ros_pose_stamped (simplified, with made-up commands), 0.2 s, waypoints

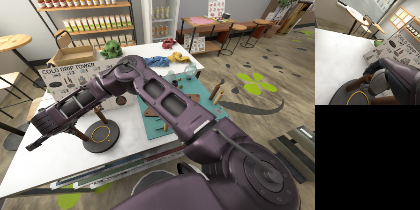R 470 203 956, 0 0 -100, 94 35 0, 18, tips 12 24 104, 20 54 106, 5 55 104, -8 33 49, -18 33 44. Base. Head -28 52. Camera 119 -36 1392, 55 -29 -78, -46 -89 0
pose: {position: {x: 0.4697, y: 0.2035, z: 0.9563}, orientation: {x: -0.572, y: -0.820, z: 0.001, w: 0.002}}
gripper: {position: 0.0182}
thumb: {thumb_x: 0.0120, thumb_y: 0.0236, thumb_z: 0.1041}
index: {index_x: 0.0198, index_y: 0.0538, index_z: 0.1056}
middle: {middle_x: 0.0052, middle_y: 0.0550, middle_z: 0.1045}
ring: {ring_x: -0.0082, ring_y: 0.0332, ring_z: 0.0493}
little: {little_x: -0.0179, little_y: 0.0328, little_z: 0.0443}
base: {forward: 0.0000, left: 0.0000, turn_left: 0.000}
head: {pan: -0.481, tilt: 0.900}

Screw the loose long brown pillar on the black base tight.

pose: {position: {x: 0.4680, y: 0.2044, z: 0.9563}, orientation: {x: -0.523, y: -0.852, z: 0.002, w: -0.001}}
gripper: {position: 0.0260}
thumb: {thumb_x: 0.0119, thumb_y: 0.0187, thumb_z: 0.1044}
index: {index_x: 0.0200, index_y: 0.0599, index_z: 0.1057}
middle: {middle_x: 0.0052, middle_y: 0.0599, middle_z: 0.1050}
ring: {ring_x: -0.0082, ring_y: 0.0332, ring_z: 0.0505}
little: {little_x: -0.0179, little_y: 0.0329, little_z: 0.0455}
